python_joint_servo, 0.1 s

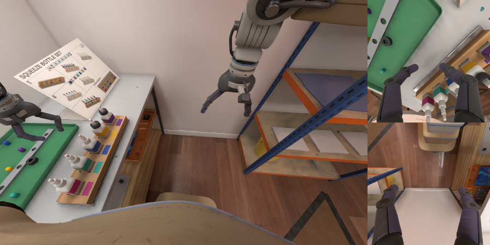R joints 121 5 -102 84 -84 31 77, 397 -99 1067, 0 0 -100, 0 100 0, 126, tips 0 -74 146, 0 74 147. L joints 121 9 109 104 60 23 -68, 295 546 979, 0 -1 -100, 72 -70 1, 45, tips 0 31 146, 0 -30 147. Torso joints 513. Base. Camera 96 10 1376, 61 7 -79, 11 -99 0
right.servo_j([2.114, 0.085, -1.787, 1.465, -1.465, 0.534, 1.352])
right.gripper.move(0.126)
right.move_thumb(0.000, -0.074, 0.146)
right.move_index(0.000, 0.074, 0.147)
left.servo_j([2.117, 0.160, 1.901, 1.808, 1.052, 0.408, -1.187])
left.gripper.move(0.045)
left.move_thumb(0.000, 0.031, 0.146)
left.move_index(0.000, -0.030, 0.147)
torso.move(0.513)
base.move(0.000, 0.000, 0.000)

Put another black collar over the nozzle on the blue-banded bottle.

right.servo_j([2.114, 0.085, -1.788, 1.464, -1.465, 0.535, 1.350])
left.servo_j([2.073, 0.332, 1.924, 1.709, 0.997, 0.379, -0.999])
